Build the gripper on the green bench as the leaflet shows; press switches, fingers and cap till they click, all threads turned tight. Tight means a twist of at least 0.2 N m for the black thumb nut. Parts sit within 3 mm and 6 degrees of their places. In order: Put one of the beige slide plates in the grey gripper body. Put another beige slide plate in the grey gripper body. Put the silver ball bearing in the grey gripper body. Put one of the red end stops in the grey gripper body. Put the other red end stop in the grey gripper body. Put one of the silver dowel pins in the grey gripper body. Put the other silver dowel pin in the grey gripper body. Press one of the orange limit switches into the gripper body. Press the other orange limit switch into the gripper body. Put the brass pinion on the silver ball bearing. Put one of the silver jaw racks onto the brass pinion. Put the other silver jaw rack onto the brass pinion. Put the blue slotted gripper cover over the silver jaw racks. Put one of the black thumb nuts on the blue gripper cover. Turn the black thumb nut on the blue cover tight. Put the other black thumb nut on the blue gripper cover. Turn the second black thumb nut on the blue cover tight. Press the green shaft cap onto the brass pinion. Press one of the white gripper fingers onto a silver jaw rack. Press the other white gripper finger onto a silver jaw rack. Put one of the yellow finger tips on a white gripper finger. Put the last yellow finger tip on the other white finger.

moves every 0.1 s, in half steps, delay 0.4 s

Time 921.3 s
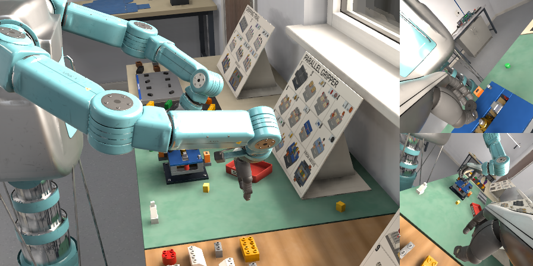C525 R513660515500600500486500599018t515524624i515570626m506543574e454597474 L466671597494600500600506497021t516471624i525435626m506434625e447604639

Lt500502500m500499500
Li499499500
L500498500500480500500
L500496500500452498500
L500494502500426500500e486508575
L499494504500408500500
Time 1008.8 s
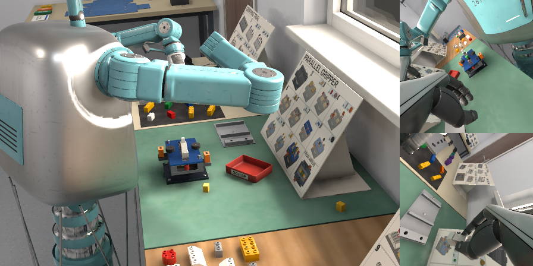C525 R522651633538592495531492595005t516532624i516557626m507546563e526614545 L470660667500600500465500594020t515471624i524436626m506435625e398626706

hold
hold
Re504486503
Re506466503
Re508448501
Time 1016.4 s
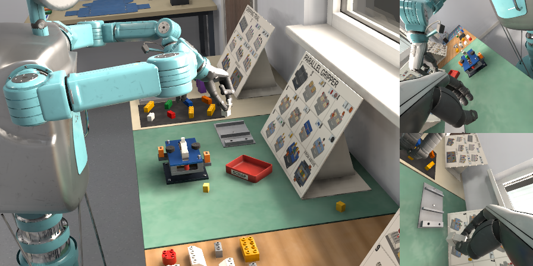C525 R505652622533592481566492575004t516532624i516557626m507546563e475599540 L470660667500600500465500594020t515471624i524436626m506435625e397616711

R447504475498538500500
R447508475498538500500e488502531
R447512475498538500500e486502532
R447516475498538498500
R449524475498538500500e486512530
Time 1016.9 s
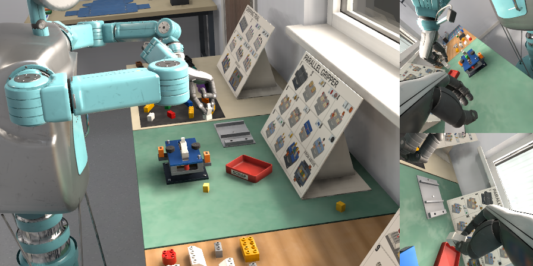C525 R491652615525592471588491547004t516532624i516557626m507546563e473605545 L470660667500600500465500594020t515471624i524436626m506435625e397616711

R453532478498534500500e486490530
R466536483498526500500e489488525
R477536489500516500500e492504515
R491524495500508502500e495510507
Re498502502
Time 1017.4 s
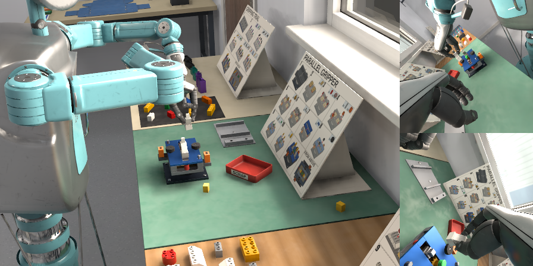C525 R477657608515592464598490515004t516532624i516557626m507546563e470606553 L470660667500600500465499594020t515471624i524436626m506435625e397616711

hold
hold
R500506502501492504500e505512491
R498510502501484506500e509522481
R500510498
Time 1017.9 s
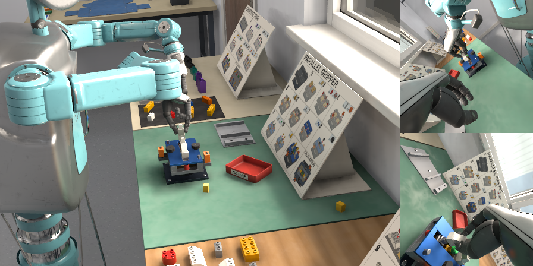C525 R474662606511592462599491507004t516532624i516557626m507546563e468606555 L470660667500600500465500594020t515471624i524436626m506435625e397615711

R500508500500496502500
R500510500
R500510500
hold
Rt504518494i502484494
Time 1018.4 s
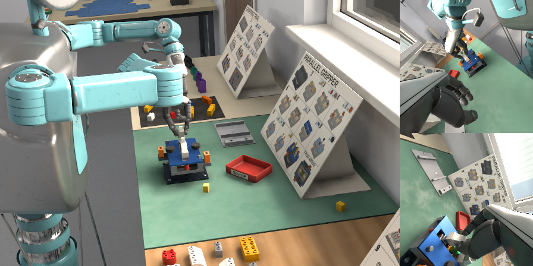C525 R474664606511592464599494515004t516532624i516557626m507546563e469610553 L470660667500600501465500594020t515471624i524436625m506435625e397616711

hold
hold
R500506500t504526490i505477490m500499500
R500512500t504530486i506472486e499518496
R500516500502498500500t504532486i506471485e499526494
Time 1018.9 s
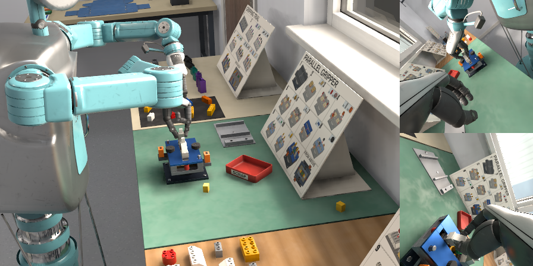C525 R474666606511592464599494515004t516532624i516557626m507546563e469610553 L470660667500600500465500594020t515471624i524436626m506435625e397616711

R500516500i506470485e499526494
R502520500e497526496
R502524500e497526496
R500524498t503530487i506469484
hold
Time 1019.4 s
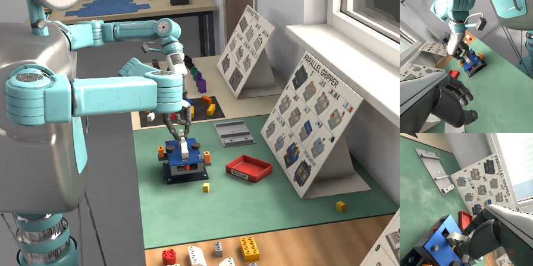C525 R474667606512593465599494516003t516533624i516557626m507545563e469614552 L470660667500600501465500594020t515471624i524436626m506435625e397616711

hold
hold
R502514498
R502506498
R502498498
R502494500
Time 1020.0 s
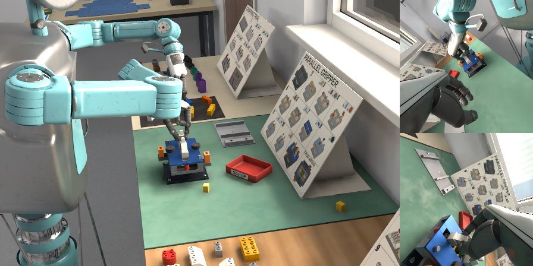C525 R474668607512593465599493515003t514534624i516557626m507545563e469616552 L470660667500600501465500594020t515471624i524436626m506435625e397616711

R500494500
R500494500
hold
hold
Rt501516495i503483494
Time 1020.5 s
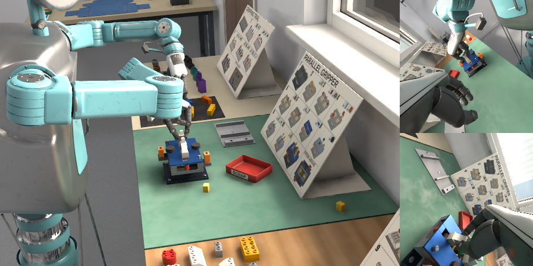C525 R474667607511593464599494515003t515533624i516557626m507545563e469616551 L470660667500600500465500594020t515471624i524436626m506435625e397616711

Rt499500500i499500500
Rt500499500i500501500
R500498502t500499500i499502500
Rt500499499i500502499e502490500
Rt500498499i500502499
Rt499494499i499507499m500500502
Rt499495500m500499507
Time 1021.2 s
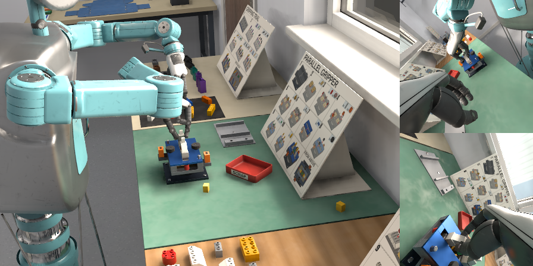C525 R474666607511593465599494515007t516530625i516559626m507545563e469616551 L470660667500600501465500594020t515471624i524436625m506435625e397616711

Rt500498500m500500505
Rt500502500m500500503
R500490500m500499504
R500470500e504470501
R500452500t500500501m500499504e506450503
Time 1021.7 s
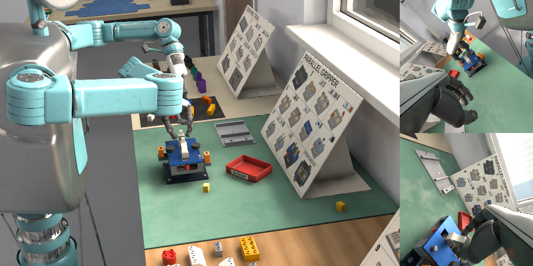C525 R474666607511593465599494516015t515525624i516566625m507544568e469614552 L470660667500600500465500594020t515471624i524436626m506435625e397616711

R500446500t500500501e506444503
R500456500m499501502e504458501
R500478500e500480500
hold
hold
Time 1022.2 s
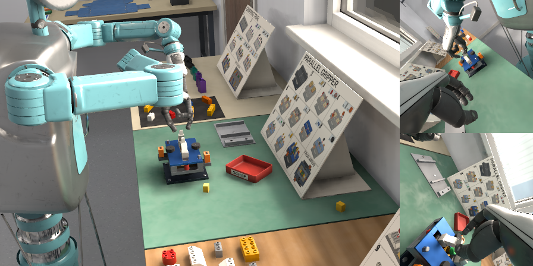C525 R474658607511593465599494516013t515527624i516567625m507543573e470606552 L470660667500600500465500594020t515471624i524436626m506435625e397616711

hold
hold
R515490494502502500500t500499500
R532482484506504501500
R555488469510508501500
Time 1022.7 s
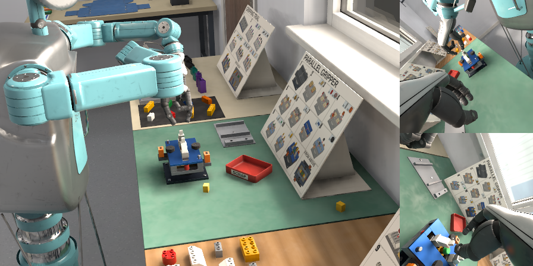C525 R474655607511593465599494516013t515527625i516567625m506544574e470603552 L470660667500600500465500594020t515471624i524436626m506435625e397616711

R571502455514514502500e525496433
R572518441518518502500e524484423
R566530432520518501500e521474414
R550542426522520499500e516494409
R531552421524522499500e510522407
